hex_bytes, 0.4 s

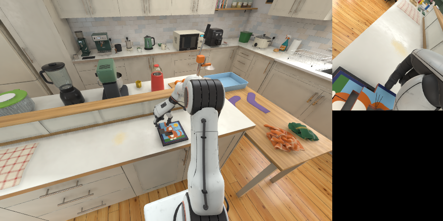R -25 670 607, 0 100 1, -96 0 -27, 30, tips 21 30 176, 22 100 178, 9 64 89, -14 60 80, -31 60 72. Base. Head -17 41. Camera 742, 0 66 75, 100 0 0

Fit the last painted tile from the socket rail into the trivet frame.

86B7FE8E87F78077D8E36800800800800800800800800800800800800800800800800800800800800
